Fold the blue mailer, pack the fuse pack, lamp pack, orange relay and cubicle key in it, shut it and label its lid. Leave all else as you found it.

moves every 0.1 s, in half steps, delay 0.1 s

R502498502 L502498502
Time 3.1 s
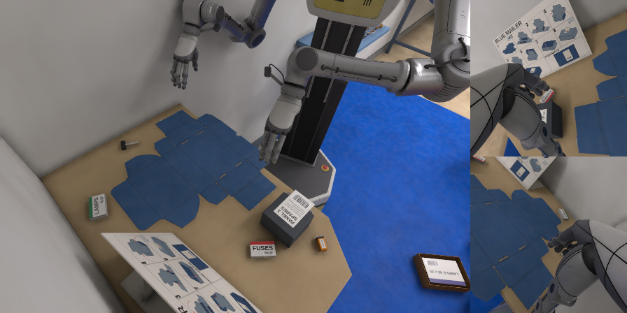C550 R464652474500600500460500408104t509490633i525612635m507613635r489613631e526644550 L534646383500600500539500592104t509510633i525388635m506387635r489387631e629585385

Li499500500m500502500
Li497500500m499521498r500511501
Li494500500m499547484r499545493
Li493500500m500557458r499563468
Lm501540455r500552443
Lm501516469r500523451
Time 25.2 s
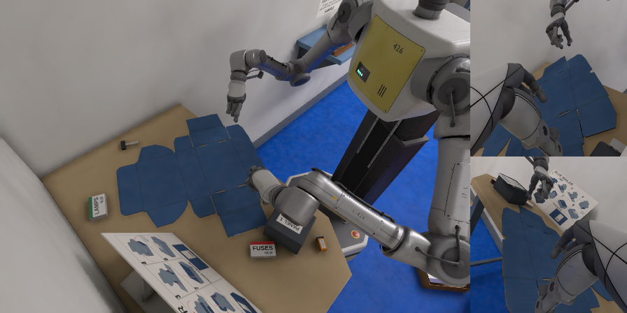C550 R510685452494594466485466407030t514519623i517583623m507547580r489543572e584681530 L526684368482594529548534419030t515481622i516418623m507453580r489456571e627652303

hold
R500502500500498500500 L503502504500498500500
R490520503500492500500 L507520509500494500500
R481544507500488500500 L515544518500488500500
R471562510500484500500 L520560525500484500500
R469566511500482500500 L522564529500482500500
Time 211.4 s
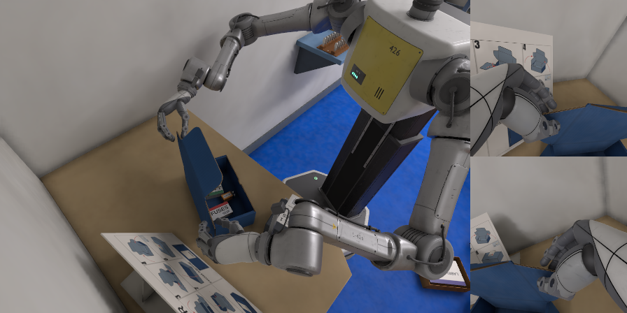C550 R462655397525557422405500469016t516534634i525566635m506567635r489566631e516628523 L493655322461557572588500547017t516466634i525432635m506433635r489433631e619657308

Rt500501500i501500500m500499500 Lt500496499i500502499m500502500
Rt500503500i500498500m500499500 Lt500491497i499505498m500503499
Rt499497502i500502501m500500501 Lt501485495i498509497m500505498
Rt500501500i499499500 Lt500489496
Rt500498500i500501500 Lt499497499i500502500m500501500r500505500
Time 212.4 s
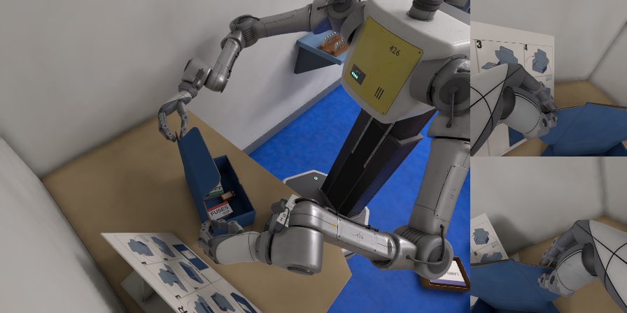C550 R462655397523557421404500472008t517539634i525563635m506564635r489562632e517630522 L493655321460557571587500549000t518454631i524440633m507438633r489437631e620658309

R512500502500526500500 L509500507500474500500t500485494i499509497
R517500504500534500500t501503500i500495500m500495500r500499500e531570479 L514500510500466500500t501484493i499509496m499505498
R523500505500542500500t500501500i500496500m500495500e534574471 L518500515500460500500t501484493m499506498r500504499
R527500504500544500500t500505498i500499499m500499499r500498499 L521500519500456500500t501484494i499510497
R535500503500546500500t501514495i499495497m500497497r500496498 L526502524502454500500t501484494
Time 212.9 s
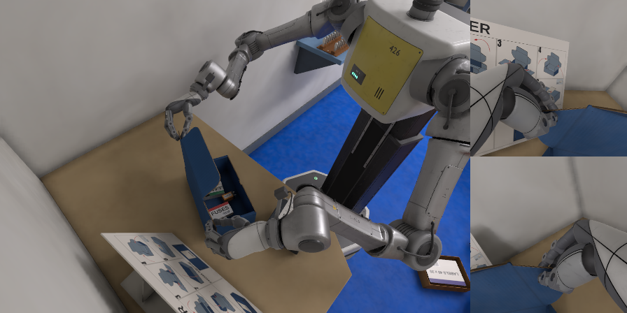C550 R464655397502557418400500497001t517540635i525557635m506558636r488561632e524645519 L495655322443558559572501569000t518454631i524441634m506438634r489437632e622667318

R544502500500548500500t503524490i498491495m500495496r500494498 L529504532502452500500t501483493m500507497r500505498
R551504492498546502500t503525489i498489495m500493496 L530506540500454502500t501482493i498510496m500508497r500506498
R555504488497544505500t502524490r500493497 L529508548498456502500t501482493
R554506480497540505500t502523491m499493497e533548420 L524510551499460504500t501483492i498511495r500505498e486538599
R551508474497536505500t502523491e528536419 L516510554501464504500t501482492i498512495e489524576
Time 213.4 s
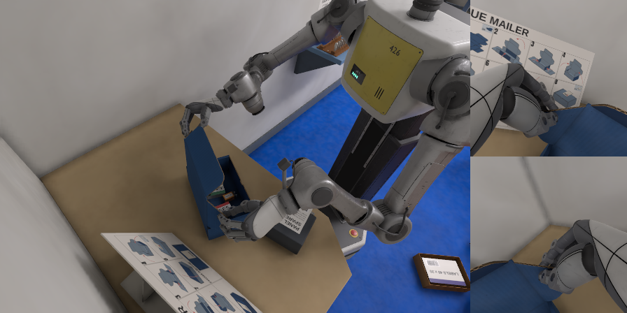C550 R473656398469556424407499537000t517543633i525556634m507558634r488560631e535663505 L502655329423556531538502592000t518454632i525441635m506439635r489438632e621682342

R546512469497532505500t502522490i497487494r501498499e529530423 L510514553501468506500t501482492r500502499e496514553
R544514467497528505500t502522490e530528427 L508516551499472506500t501482492r500500501e500510538
R538516470497520505500t502522491i497487495e526522444 L504518544499480506500t501482492i498514494r500501500e502508524
R528514474499512504500t502522491m500495498 L499516535499490504500t501482492m500505498e502504512
R517510481t502523491 L497512521t501481491i498514494r500503499e501502504
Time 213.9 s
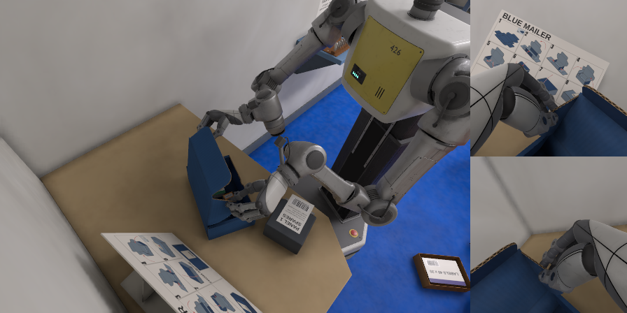C550 R483657393445551434422497562000t517543634i525559635m506557634r489556630e542671487 L506657339414551507510504599000t518455633i525439635m506441634r489441631e621686356

R508508487t502523490 L496508511500502500500t501481491m500504498r500501500e498500500
Rt502522490i498485494 Lt501481491r500501500e495498497
Rt502522490 Lt501481491r500501500
Rt502522491 L495506507500504498500t501481491
R504506487t501522491 Lt502481491
R506506483500494502500t501522491 L494506511t502481491r500501500e499496490
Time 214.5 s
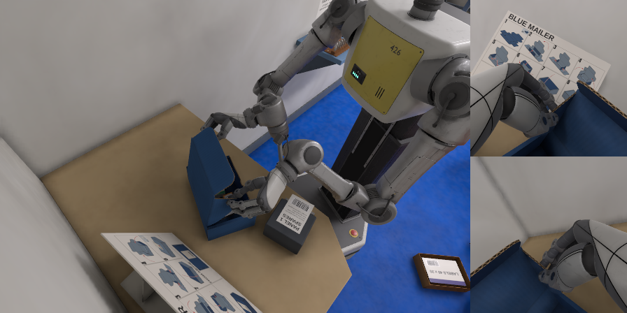C550 R484658393442550436424496565000t517543634i525560635m507558635r489556630e544672485 L506658341413550504507504600000t518455633i525438635m507441634r489444630e621687357

R509510480t501522490 L492508517498504502500t502481491e504496483
R516514484499494504500t501522491 L499516518497504505500t502481491
R523522489497494507500t502524489 L507522519497506507500t502481491r500501500
R527530492498492510500t502524489m499493496 L515530520495506509500t502481492
R530536496498492510500t502523489 L519536519496506511500t502481492i497518494
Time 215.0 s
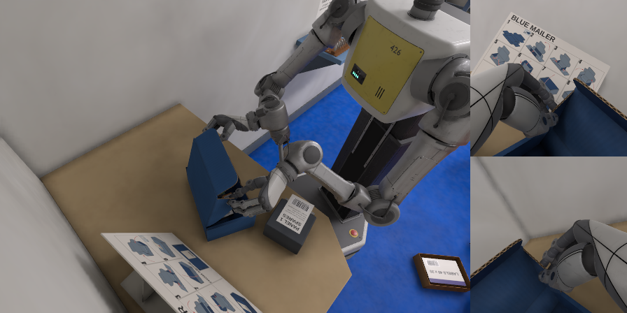C550 R486659392439546435425494566001t517544634i525562636m507559636r489556630e546674486 L507660343411546502506506600001t518455633i525436635m507440635r489445630e625687356

R530544500496492511500t502523490 L519542519496508511500t502481492r500501500
R528548500496492511500t502522490m500492496e519512532 L519546517494508511500t502481492e557508500
R524550500498494510500t502522490e515508532 L518548513494506511500t502481491e554506498
R518548501498494510500t502522490 L516546512494506511500t502481491i498519493r500501500
R512540502499492508500t502522490 L511536508495508507500t502481491
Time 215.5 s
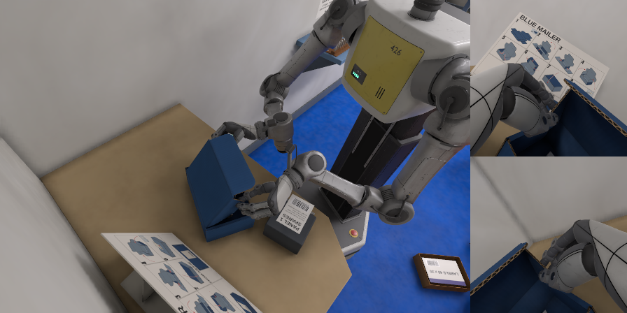C550 R493668394435535433426488566001t518544634i526563636m507560635r489556630e552678493 L513668345407536500505512599002t518455633i524435636m507440635r489446630e639690359

R508532503501490504500t502522490 L507528505496508503500t502481491m499504498
R503522504t502522490 L504518501t502481491r500499500
R501516504t502517493i497487495m499494497 L502512502t502481491m500503499
R499508504502496498500t501506498i499496499m500498499 L500506502t502481491i497520492
R497502505t500501500i500501500m500501500 L498504502500504498500t503481491r500501500
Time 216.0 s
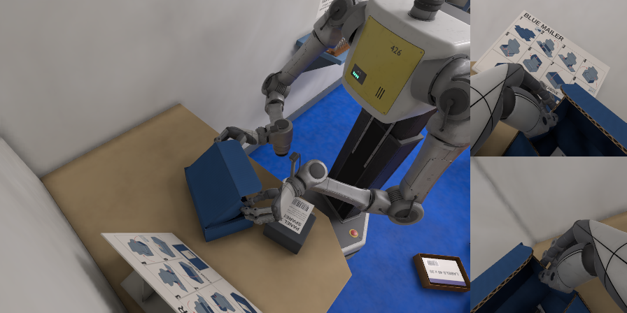C550 R494673396435531431425485564001t517544634i526562636m507559635r489556630e554679497 L516674345405532501506515599001t518455633i525436636m506441634r489446630e646690359

R496500503t500500499r500501500 Lt503480491i496519492
Rt500500499i500501500m500502501r500502500 Lt503480491
R502500500t500499500m500502500r500502500
Rt500497500i500502500m500504500r500504500 Lt503480491r500499500
Rt499492500i500505499m500506499r500508501
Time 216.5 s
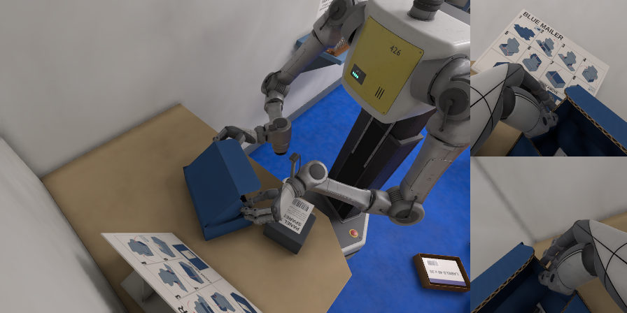C550 R494674397436532430424485563006t517542633i526565636m507561636r489558630e554679499 L515674345405532502507515599000t518455633i524438635m507441634r489447630e646690358

Rt499493500i499505499m500505500r500508501
Ri499504499r500506501
Rt499497501i499501500m500502501r500504501
R509502507502498500500t499497501m500502500r500503501
R520504511504496497500t499497500m500503500r500504500
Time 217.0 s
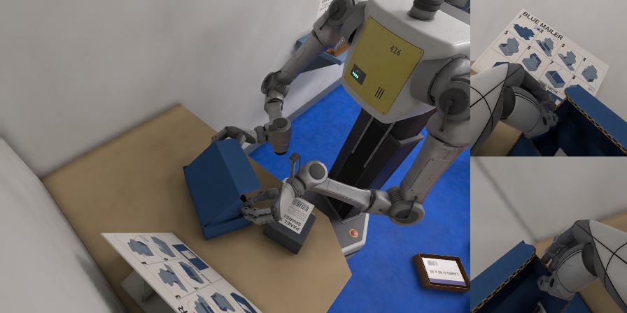C550 R494674396436532430424485563019t516534634i525571635m507568635r489567631e554678499 L515674345405532502508515599000t518455633i524438635m507441634r489446630e646690358

R529506516507490493500t500497500m500503500e500496530
R530502524509484491500t500499500m500501500e495490547
R517486546516478496500t499497500i500503500m500503500r500503500e481472576
R503464564522474501500t500499500i500501500m500501500r500501500e464452598
R491440560529468504500t499496500i500504500m500505500r500504500e443430595
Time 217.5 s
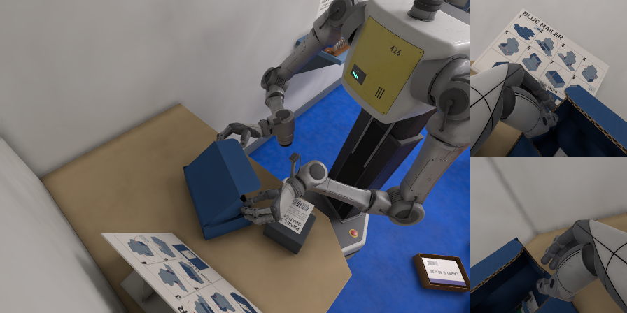C550 R500674402446540426417484553025t515530634i525571635m507571635r489572631e553676509 L515674345405532503508515599000t518455633i524438635m507441634r489446630e646690358

R483422539533464505500t500499500i500501500m500501500r500501500e425412578
R475404506535460505500t499496500i500504500m500504500r500504500e403394545
R470394476537458507500t500499500i500501500m500501500r500501500e391376514
R481404450541456506500t499496500i500504500m500504500r500504500e391372486
R498424432544454508500t500499500i500501500m500501500r500501500e401378462
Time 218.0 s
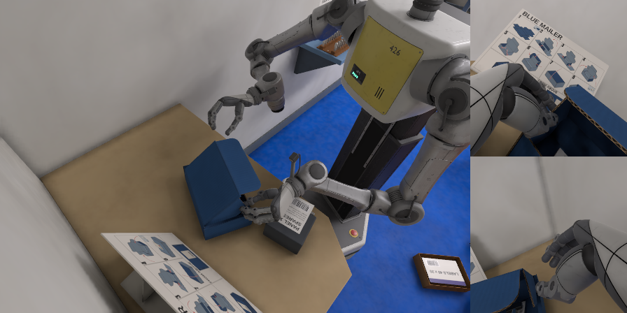C550 R495655408468561427406470517033t515526634i525575635m507576636r489576631e532652525 L515674346405532502508515599000t518455633i524438635m507441634r489446630e646690358

R521452410546450507500t499496500i500504500m500504500r500504500e411390434
R539478391548448507500t500499500i500501500m500501500r500501500e421400406
R549492380550448507500t499496500i500504500m500504500r500504500e432404383 Lt503480491m500502500r500501500
R553496377548448507500t500499500i500501500m500501500r500501500e446406368
R551500383541454506500t499496500i500504500m500503500r500504500e463416370
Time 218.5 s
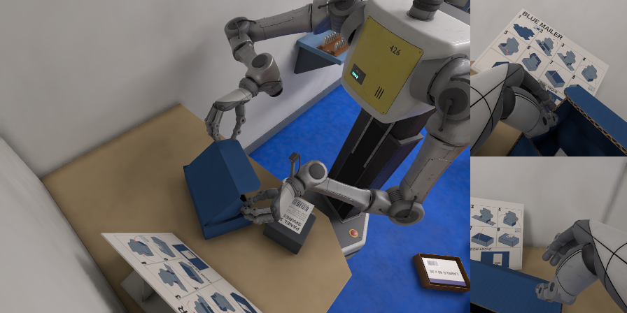C550 R501645385491586449413469462040t514523634i525579635m507579636r489580631e510624506 L515675346405532502508515599000t518455633i524438635m507441634r489446630e646690358

R545506396533462505500t499494500i500506500m500506500r500506500e479432382
R536510418519478503500t499492500i500508500m500508500r500507500 Lt503480491r500499500
R528512441508492501500i500505500
R516510469 L500500502
Rr500501500
